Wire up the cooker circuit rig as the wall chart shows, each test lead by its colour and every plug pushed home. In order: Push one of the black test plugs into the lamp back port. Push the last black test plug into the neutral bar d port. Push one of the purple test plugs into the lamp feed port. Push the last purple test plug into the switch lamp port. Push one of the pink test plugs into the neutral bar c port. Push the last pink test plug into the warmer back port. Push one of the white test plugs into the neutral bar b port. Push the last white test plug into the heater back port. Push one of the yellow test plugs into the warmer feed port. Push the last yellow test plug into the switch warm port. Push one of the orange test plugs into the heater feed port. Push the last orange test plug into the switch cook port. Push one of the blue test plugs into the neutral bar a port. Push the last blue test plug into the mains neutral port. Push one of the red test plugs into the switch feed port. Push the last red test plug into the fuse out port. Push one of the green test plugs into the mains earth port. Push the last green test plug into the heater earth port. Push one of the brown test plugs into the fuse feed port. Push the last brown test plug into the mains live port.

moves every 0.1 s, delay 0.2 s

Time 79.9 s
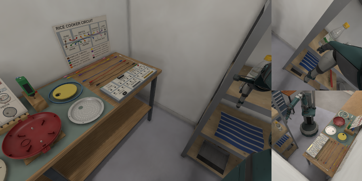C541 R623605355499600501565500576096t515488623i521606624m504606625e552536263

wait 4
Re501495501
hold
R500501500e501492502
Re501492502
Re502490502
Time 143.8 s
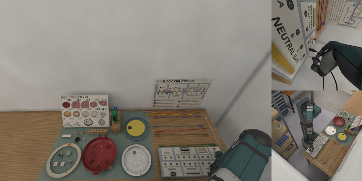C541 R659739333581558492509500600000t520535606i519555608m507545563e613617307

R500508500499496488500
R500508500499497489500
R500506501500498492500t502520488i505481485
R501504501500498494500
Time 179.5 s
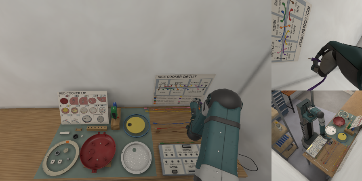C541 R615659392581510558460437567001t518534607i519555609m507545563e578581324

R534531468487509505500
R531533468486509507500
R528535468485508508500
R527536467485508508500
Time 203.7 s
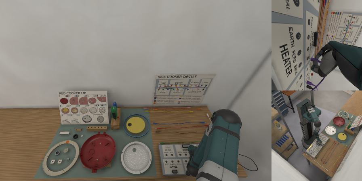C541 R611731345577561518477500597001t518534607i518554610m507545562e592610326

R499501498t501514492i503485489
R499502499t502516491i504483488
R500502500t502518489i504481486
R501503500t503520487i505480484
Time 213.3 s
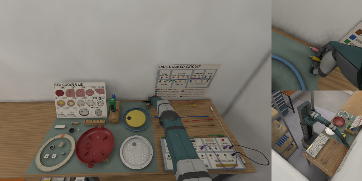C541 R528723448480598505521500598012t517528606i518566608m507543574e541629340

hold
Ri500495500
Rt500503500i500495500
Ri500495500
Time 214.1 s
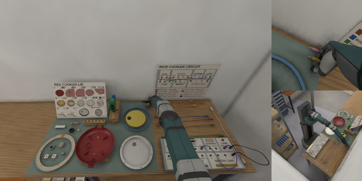C541 R528723448480598505521500598003t518533606i519557608m507543574e541629340

Rm500500497
R501500499t500503499i500497499m500500497
R503498497500502502500m500500497
R505495493501505504500
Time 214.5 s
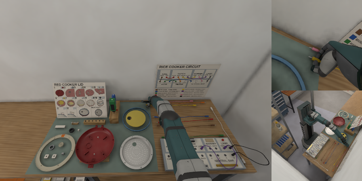C541 R528723448480598505521500598002t518533606i519557608m507543572e541628340

R508493488503509507500
R510494484504511509500m500501498
R511497481505512510500
R511500481505513510500
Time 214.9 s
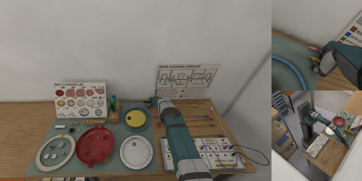C541 R531721444474596510531499595001t518534606i518556608m507543570e542617340

R512501481504513510500
R512501481504512510500
R511502482504512510500
R509504483504511510500
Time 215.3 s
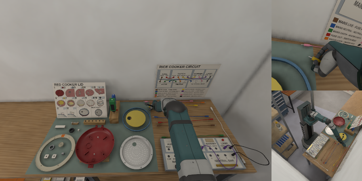C541 R535720437463590522548498588001t518534606i518556608m507544568e545609340

R507506487504508508500
R505507491503505505500t500501500i500498499
R503505496501503503500t500501500i500499500
Rt500499500i500501500
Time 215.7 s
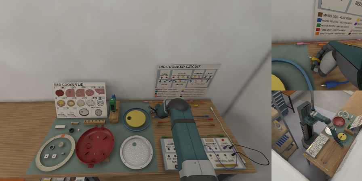C541 R538722431456583533560499580001t518534606i518556608m507544568e546607339

Rt500496501i500504500
Rt500494501i499506500
Rt499491501i498511500m500500502
Rt499491501i498510500m500499504
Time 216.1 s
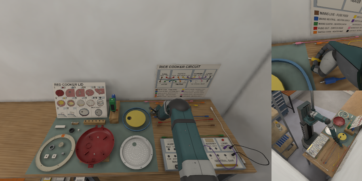C541 R539722431455582535561500579004t518532606i519558608m507544568e547607339

Rt499493500i499509499m499499505
R500502499
Rt499501499i500499499
R500500500t499503499i500495500m500500499
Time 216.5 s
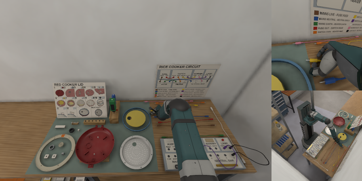C541 R539722431455582535561500579018t518524607i517569607m506543572e547607339

R500491500m500500497
R500482501500499499500t499503500i500497500
R498477504499496496500m500500497
R496480507497493493500t500501500
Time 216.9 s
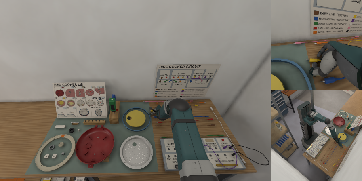C541 R539720430455582534561500579014t517526606i517566607m506543571e547604339

R494486511496490490500t500499500m500500504
R493492513495488489500t500501500i500498500m500500503
R493494514496487488500i500501501m500501504
R493495514496487488500
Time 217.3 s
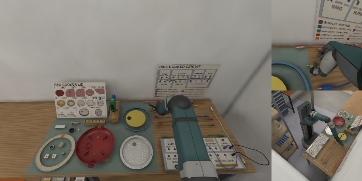C541 R537713433461588526552497586012t517527606i518565607m506543571e545601338

R492496513495486488500
R492496513495486489500m500500501
R493495513496486489500
R493496513496486489500
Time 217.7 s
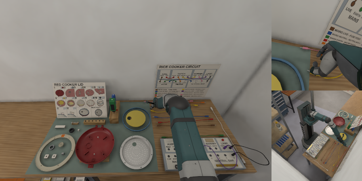C541 R535712439473596513533496594012t517528606i518566608m506544574e544604339

R493496512496487490500
R494497511497489492500
R496497508498492494500
R497499505499494496500
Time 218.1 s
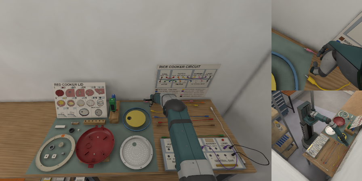C541 R532710443486599503514499599012t517528606i518566608m506544574e542611340

R498499502499497498500
hold
hold
hold
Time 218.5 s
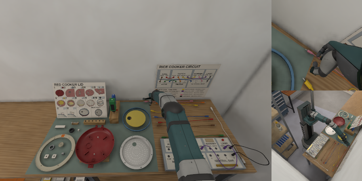C541 R532710445491600500507500600012t517528606i518566608m506544574e542613340

hold
R501500500
hold
R501500500
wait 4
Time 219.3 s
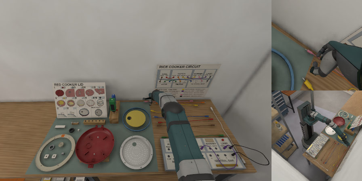C541 R532710445491600500507500600012t517528606i518566608m506544574e542613340

R498496501499497498500t499489501i498511499
R496493502497494496500t498483510i497521513
R494492503495491494500t499477517i497531518
R493497503495490494500t500470515i500527513
R495508503498493496500t500475507
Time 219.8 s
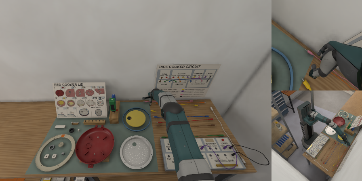C541 R531708446496600496499504600039t516513616i514589622m506544574e541615340

R498519502i501506498
R500522500501500500500
R500519499
R500511494497500500500
